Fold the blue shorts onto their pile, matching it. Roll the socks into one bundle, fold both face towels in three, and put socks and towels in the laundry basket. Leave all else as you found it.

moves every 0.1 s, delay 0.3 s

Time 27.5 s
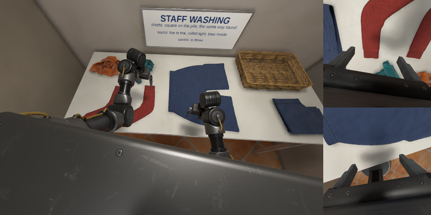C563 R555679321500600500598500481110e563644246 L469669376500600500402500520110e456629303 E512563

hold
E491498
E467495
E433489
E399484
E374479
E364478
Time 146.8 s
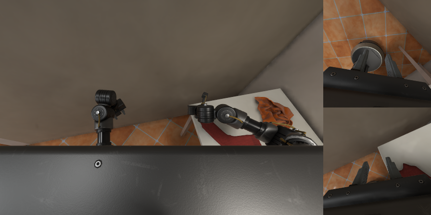C563 R551677338500583556600500500044e620622274 L437684325501600500579500561044e443645250 E500563

B500500427
L501499500 B500500423
B500500419
B500500416
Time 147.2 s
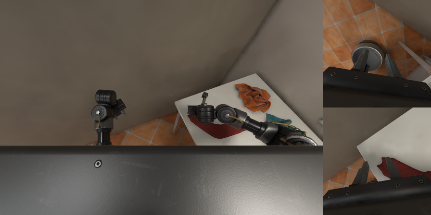C563 R552678338500583556600499500044e620622274 L437684325501600500580500560044e443645250 E500563

B500500415
B500500414
B500500413
B500500415
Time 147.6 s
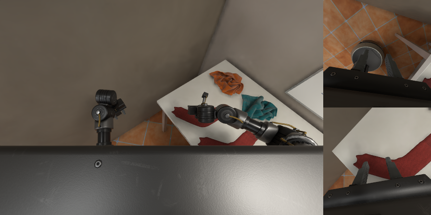C563 R552678338500583556600500500044e620622274 L437684326501600500580500560044e443645250 E500563

B500500416
B500500417
B500500421
B500500426
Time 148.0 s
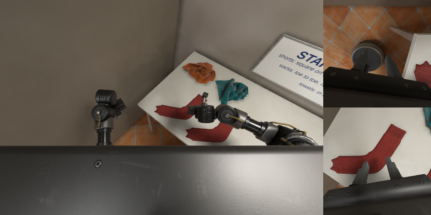C563 R552678338500583556600500500044e620622274 L437684326501600500580500560044e443645250 E500563

B500500431
B500500437
B500500443
B500500449
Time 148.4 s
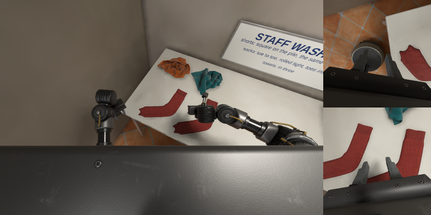C563 R552678338500583556600500500044e620622274 L437684326501600500580500560044e443645250 E500563

L499500500 B500500457
R499500500 B500500464
L499500499 B500500473
B500500481
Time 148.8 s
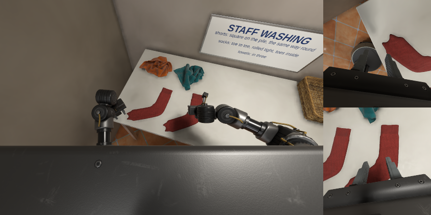C563 R552678338500583556600500500044e620622274 L437684326501600500580500560044e443645251 E500563

B500500489
R498500500 L499500500
hold
hold
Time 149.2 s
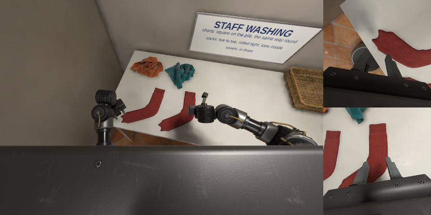C563 R552678338500583557600500500044e620622275 L437684325501600500580500560044e443645250 E500563

hold
hold
hold
R500504500e500504500 L500504500e500504500
R500511500e500511500 L500511500e500511500
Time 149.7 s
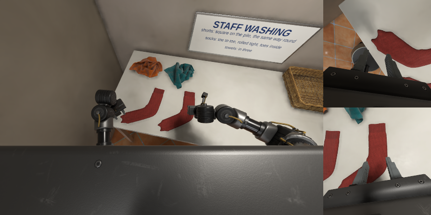C563 R551678338500583556600499500044e619622275 L436684325501600500580500560044e443645250 E500563

R500520500e501517502 L500520500e500519500
R500527500e502519505 L500527500e499523499
R500529500e502520505 L500528500e499524499
R500526500e501522502 L500526500e499524499
R500524499e500523500 L500524500e500523500
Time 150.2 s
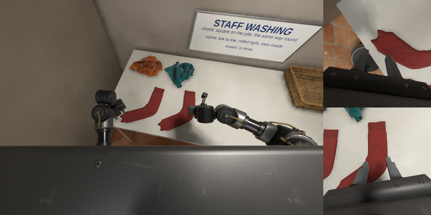C563 R551678338500583556600499500044e620623276 L437685326501600500580500560044e443647250 E500563

R500522500e500523499 L500523499e500523500
R500520500e499525497 L500520499e501523500
R500513500e497526494 L500513500e502520501
hold
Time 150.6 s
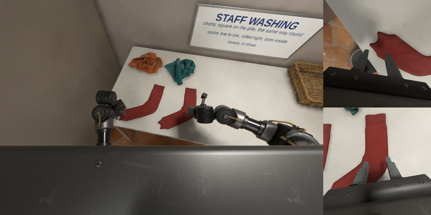C563 R551679338500583556600499500044e620622276 L436686326501600500580500560044e443647250 E500563

hold
hold
hold
hold
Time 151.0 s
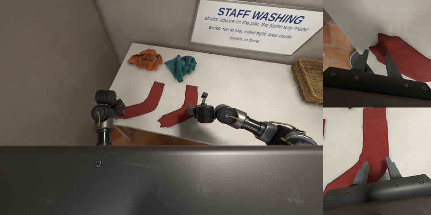C563 R551677338500582557600500500044e619622274 L436684325501600500580499560044e443645250 E500563

R493501507 L500500501501501501500
R486501513501499500500 L501500502502502501500
R479501519 L501500503503503501500
R476501522501498500497 L501500504503504501500
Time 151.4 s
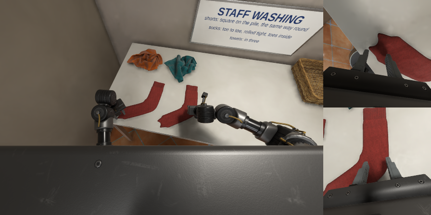C563 R551678338500583556600499500044e619623275 L436684325501600500580500560044e443645250 E500563

R472501525501498500497 L501500504503504502500
R470501528502498500500 L501499504504505502497
R468501529502498500500 L501499504505505502500
R466501531502498501500 L502499505505506503500
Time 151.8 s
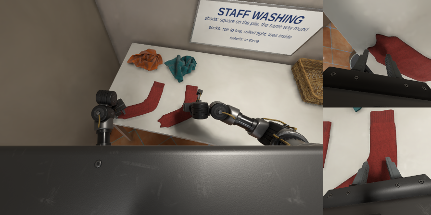C563 R543678345499582557600499502044e610625282 L437684327499600503582499557044e442646249 E500563

R463501533502498501500 L502499505505506503500
R463501534502498500500e464493529 L501499506505506503500
R462502534502497500500e463491529 L501500506505505502500
R463501534502497500497e462490527 L502500506505505503500
